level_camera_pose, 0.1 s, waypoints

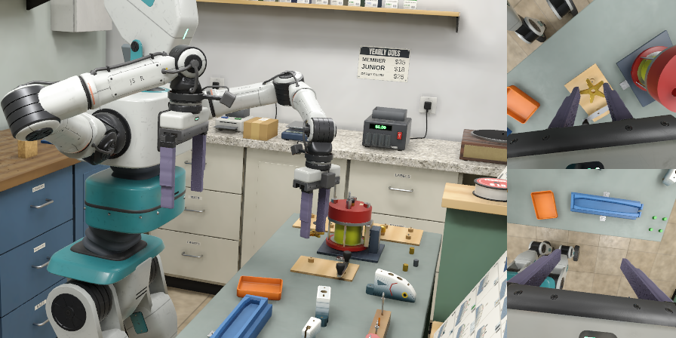R -119 383 1358, 0 100 0, -33 0 -94, 128. L 180 564 1714, -1 100 0, 70 0 72, 50. Base. Camera 654, 1 23 97, 100 -5 0
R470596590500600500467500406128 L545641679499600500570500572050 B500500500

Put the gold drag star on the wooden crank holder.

L545653678500600499581500559044
